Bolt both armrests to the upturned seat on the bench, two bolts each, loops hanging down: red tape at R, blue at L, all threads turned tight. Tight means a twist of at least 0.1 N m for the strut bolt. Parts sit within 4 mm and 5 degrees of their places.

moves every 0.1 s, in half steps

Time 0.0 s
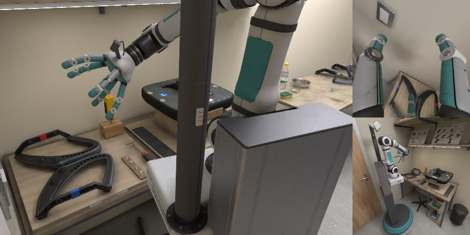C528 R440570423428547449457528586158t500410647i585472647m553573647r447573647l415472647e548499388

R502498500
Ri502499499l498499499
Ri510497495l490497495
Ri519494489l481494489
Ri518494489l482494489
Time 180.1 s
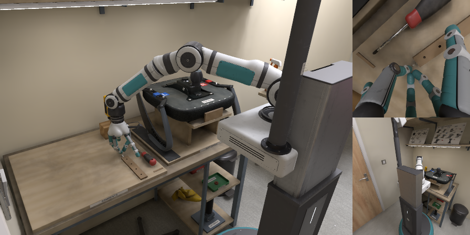C528 R439684518506599491419500442005t500490646i605466636m507508646r493508646l395466636e516565499

Rt500502499i505498496m498499499r502499499l495498496
R504498499t500499501i502499499m500501501r501501501l499500499
Ri503499497r501501501l497499497
hold
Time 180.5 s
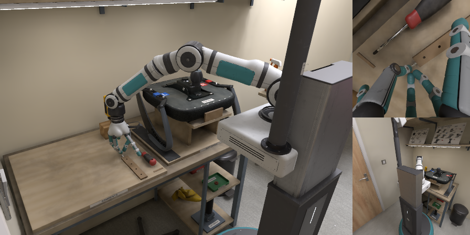C528 R439684518506599491419500442007t500489647i610464631m507509647r493509647l390464631e516565499

R502496500502500500500i503499497
R502488500505500505500
R502482500509500508500
R502478502513500509500
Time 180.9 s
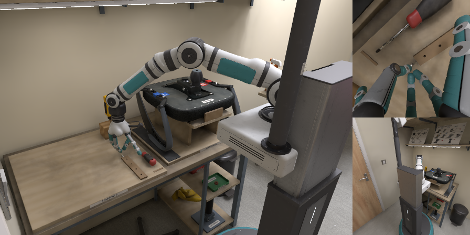C528 R439682519503600496419500442007t500489647i613463629m507509647r493509647l388464629e517561498

R501480504511498508500
R500486502
R502494500502500502500
hold
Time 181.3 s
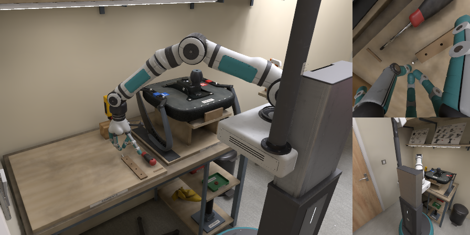C528 R438680519500600500419500441007t500489647i613463629m507509647r493509647l388464629e518557497

hold
Rt500499500m500501500r500501500
Rt500485505m504507503r493510504
Rt500462508m520529507r477532507
Rt500440504m533546505r464550503
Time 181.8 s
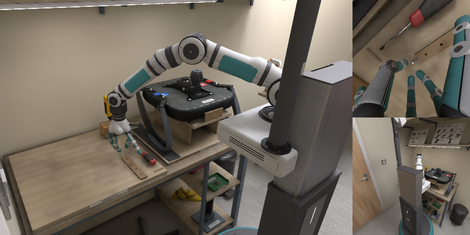C528 R438680519500600500419500441030t500474652i613463629m512516650r486519651l388464629e518557497

Rt500444498m541556497r464550497
Rt500459493m528539494r473537493
Rt500480495m517523493r485521494
Rt500488496m507510496r493510496
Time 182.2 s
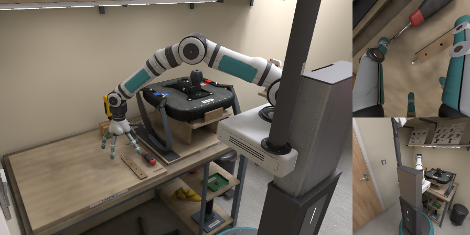C528 R438680519500600500419500441156t500415649i613463629m550569648r449570648l388464629e518557497

hold
hold
Rt500497498
Rt500505500m499498500r501499500
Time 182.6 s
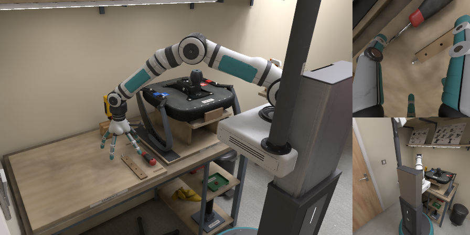C528 R438680519500600500419500441158t500410646i613463629m553573647r448572647l388464629e518557497

R502498498t500509500m497495500r503496500
R502500498502500498500t500512500m495493499r505493500
R502500498t500510499m494492499r506491499
R502500498500500500500t500508499m494492499r506491499
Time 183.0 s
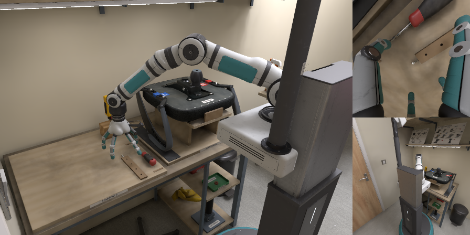C528 R438681519501600501419501441140t500423646i613463629m547564647r454564647l388464629e518558496

R504500499t500506500m494492500r506491500
R504500499t500505500m494492500r506492500
Rt500505500m493491500r507491500
R502498498t500506500m493491500r507491500
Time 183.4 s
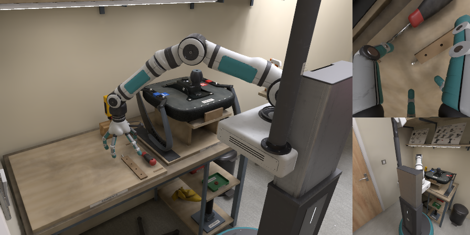C528 R438681519500600500419500441119t500430646i613463629m539554647r461553646l388464629e518558496

R502500498t500507500m493491500r507490500
Rt500508500m493491500r507490500
R502500498t500508500m493490500r507490500
Rt500508500m493490500r507490500
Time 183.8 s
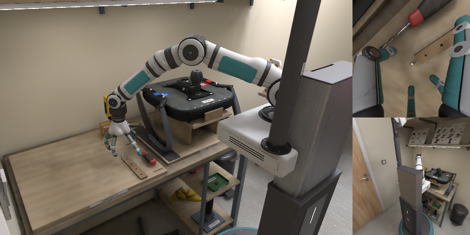C528 R438682519500600500419500441095t500439646i613463629m531543647r469542647l388464629e517558496

R504500499t500508500m493490499r507490498
R504500499t500508500m493490495r507490494
R502500498t500509500m493490491r507491491
R502500498t500510500m494491489r506492489
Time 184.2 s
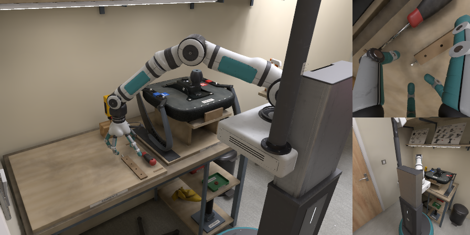C528 R438682518500600500419500441072t500448646i613463629m524532642r477531641l388464629e517558496

R502500498t500511497m494492490r506492491
Rt500512493m494492494r506492495
R502500498t500511490m494491497r507491498
Rt500510489m494492499r506492499
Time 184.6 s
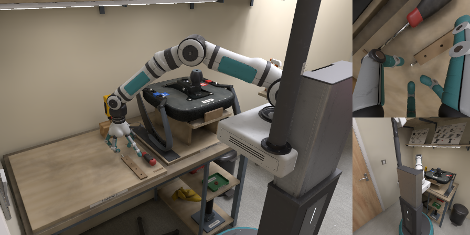C528 R438683518500600500419500441043t500464638i613463629m516521633r485521633l388464629e517558496

R502500498t500510492m497496499r503495499
R502500498t500509496m497496500r503495500
R505500497t500508499m497497500r502497500
R504500499t500506500
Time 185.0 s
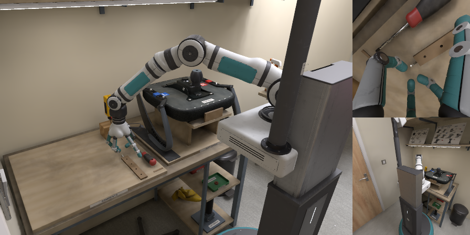C528 R439683518500600500419500441027t500475633i613463629m512516633r488515633l388464629e517559496

R502500498t500505500
R502500498t500506500
Rt500502499i499500501m499498499r502498499l500500501
R504500499t500501500i500500501m500499500r501500500l499500500
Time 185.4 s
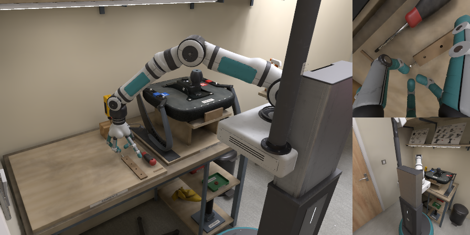C528 R439684518500600500419500441021t500480632i613463629m510515632r490514632l387463629e517559496

Rt500501500m501500500r500501500
Rt500502500r499501500
hold
Rt500501500i501500499
R502500500
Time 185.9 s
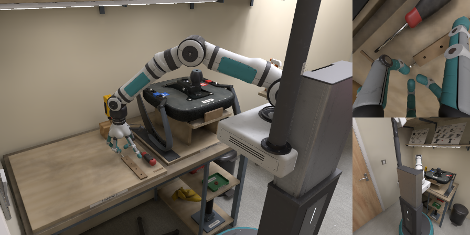C528 R439684517500600500419500441022t500481632i611464631m511515632r489515632l387464630e517559496

R502506500i502499498m499500500
R502516500
R502524498
R502526498i501500499
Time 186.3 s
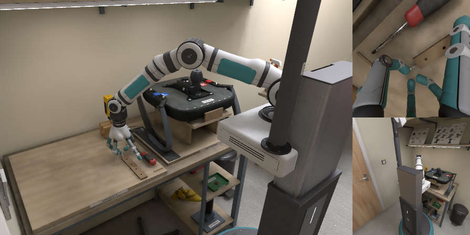C528 R439688518500600500419500441021t500482633i612463630m511515632r489515632l388464630e516562496

R502522500
R502514500
R502508500i502500498
R502504498
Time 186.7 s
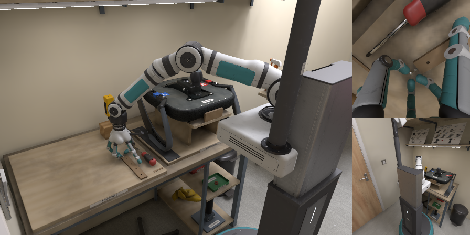C528 R438691518500600500419500441021t500482633i611464631m511515632r489515632l388464630e515565496

hold
hold
Ri503499497
R502498500
R502500500
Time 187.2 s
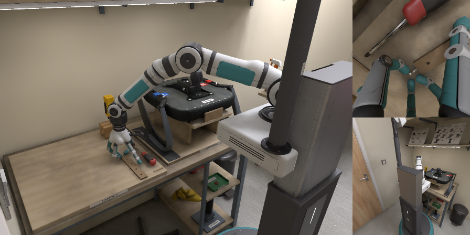C528 R438692518500600500419500441021t500482633i612464630m511515632r489515632l388464630e515565496

R504502501i502499498
hold
R502500498
R502498498i500500499
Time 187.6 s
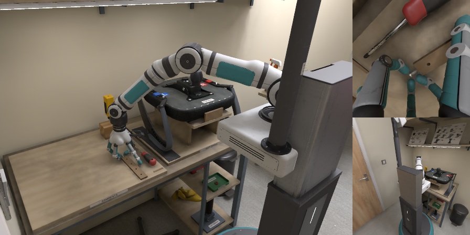C528 R439693517500600500419500441021t500482633i613463629m511515632r489515632l388464630e515566496

hold
hold
Rm500499500
Rt500504500i503499497m498497500r502497500
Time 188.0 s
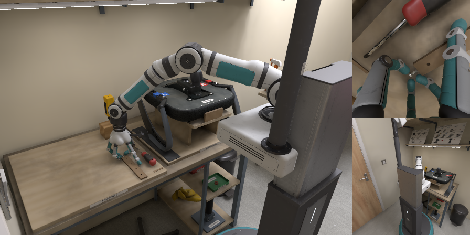C528 R439693518500600500419500441021t500482633i609465633m511515632r489515632l388464630e515566496

Rt500505500m497496500r503496500
Rt500505500m497496500
Rt500505500m497496500r503496500
Rt500505500m497496500r503496500
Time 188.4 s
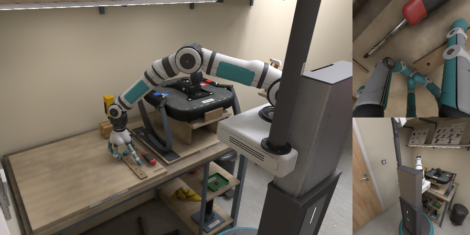C528 R439693518500600500419500441010t500488633i609465632m507510633r492511633l388464630e515566496

Rt500505500m497496500r503496500
Rt500501500m497496500r502498500
R502500500t500501498m499499498r501499498
Rt500503497i501500499m498497497r502497497l502501502
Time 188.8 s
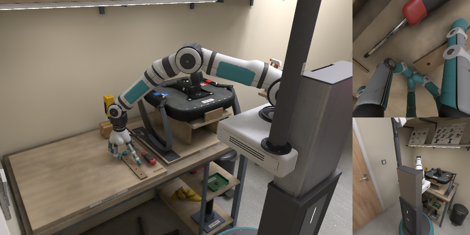C528 R438693518500600500419500441006t500489633i610465632m506508633r493509633l388464630e515566496

R502502498t500504497i497501502m499498497l506502505
Rt500503498i496501504m499499498r502498498l507502506
Ri496501503l506502505
R502502500m498498498r502498498l503501502
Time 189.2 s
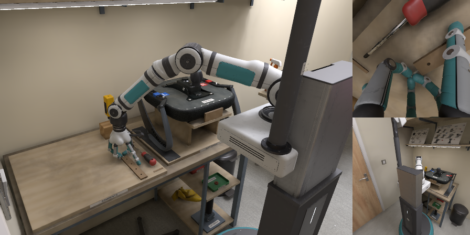C528 R438693518500600500419501441006t500490632i606466636m507509632r493509632l395466636e515566496

Ri497501502l503501502
R504500499i495502504
Ri494502505
hold
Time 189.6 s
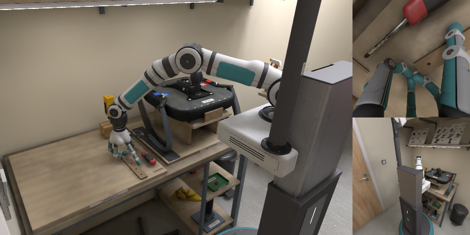C528 R438693518500600501419501442006t500490632i605466636m507509632r493509632l397467638e515566496

Ri497501502l501500501
hold
hold
hold
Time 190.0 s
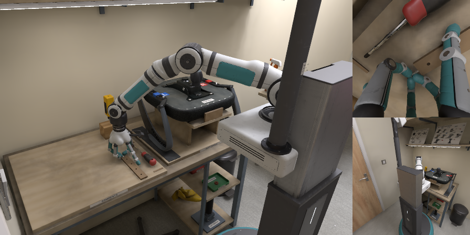C528 R439693518501600500419501441006t500490632i603467638m507509632r493509632l396466637e515566496

hold
hold
R502494500
R502486500
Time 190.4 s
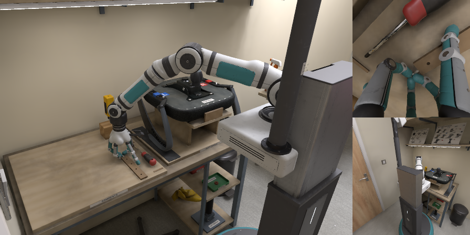C528 R438692518501600500419501441006t500490632i601468639m507509632r493509632l397467638e515566496

R502480500
R502478500
R504478499
R502480498
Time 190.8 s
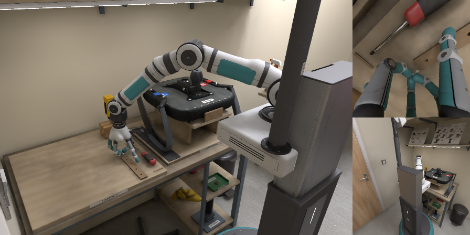C528 R439689518500600500419500441006t500490632i598468641m507509632r493509632l398467638e516562496

R502486500
hold
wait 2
Rm497499498
hold
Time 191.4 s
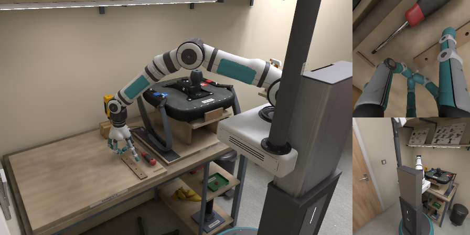C528 R438687518500600500419500441006t500490632i598468641m507509632r493509632l398467638e516562496

hold
R502486498500506500500
R502472498500514502500
R504460499500534502500
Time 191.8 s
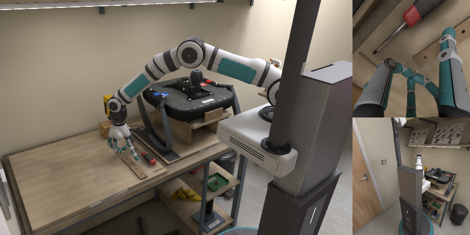C528 R438685518500600500416500446006t500490632i598468641m506509632r493509632l398467638e517559496

R507458497500558502500
R505468497500578500500
R505484495500590500500
R505494497500594500500
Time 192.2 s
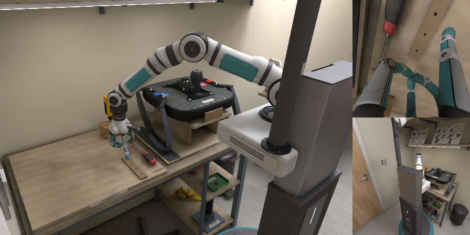C528 R439678517499600500400500497006t500490632i598468641m506509632r493509632l398467638e519554495

R505496497500596500500
R507498497500598500500
R505498495500598500500
R505498495500596500500
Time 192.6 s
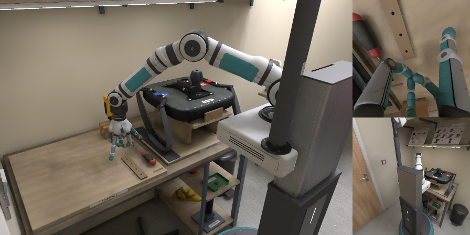C528 R440678516500600501424500565006t500490632i598468641m506509632r493509632l398467638e519554495

R507498497500596500500
R507498497500596500500
R507496495500598500500
R507496495502598500500
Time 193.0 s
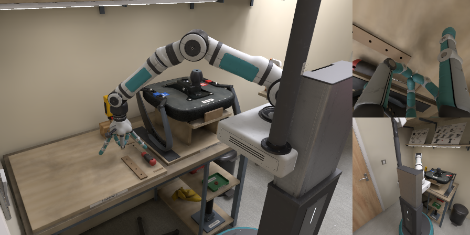C528 R441678516501600500486500599006t500490632i598468641m506509632r493509632l398467638e519553495

R507498495502596500500t500502499m496499497r503497497
R507502493500596500500
R507508493500594500500
R507522493500580500500
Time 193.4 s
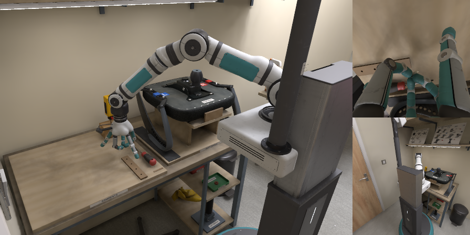C528 R442679514501600500555499584006t500490632i598468641m506509632r493509632l398467638e519553494

R507534493500564502500
R507534495500542502500
R505524497500522500500
R503516496500510500500
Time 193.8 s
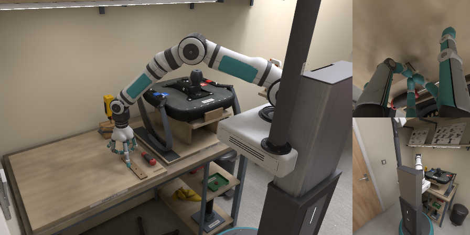C528 R442686513501600500580499560006t500490632i598468641m506509632r493509632l398467638e517557494

R502510498
R502502498
R502498500502500500500
hold
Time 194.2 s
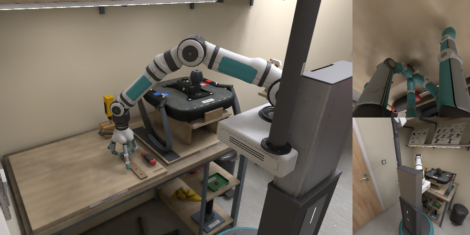C528 R442688513501600500581499559006t500490632i598468641m506509632r493509632l398467638e517558494

hold
hold
R502500498
R502504498
R502508498500502502500
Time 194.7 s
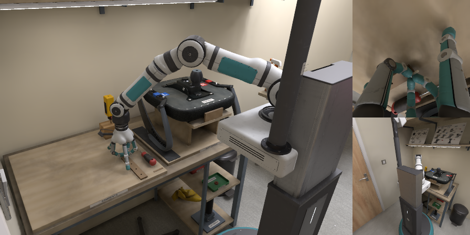C528 R442689513501600500581499559006t500490632i598468641m506509632r493509632l398467638e517559494

R504508501
R504508501
hold
R502502498
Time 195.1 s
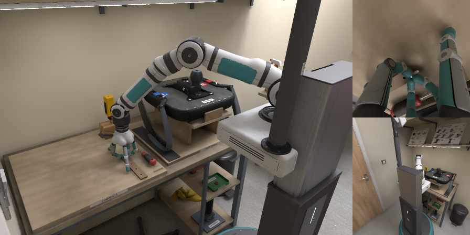C528 R442691513500600500581500558006t500490632i598468641m506509632r493509632l398467638e516560494

hold
hold
hold
Rt500501500i502499499m499499500r502499499
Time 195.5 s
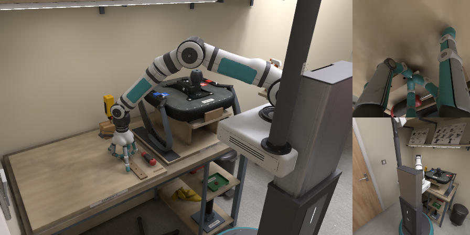C528 R442691513500600500581500558005t500490632i598468641m505509632r493509632l398467638e516560494

Rt500499500i501500500m500499500r500499500
Rm501500500r500501500
Rm501501500r499501500
Rt500499500m501502500
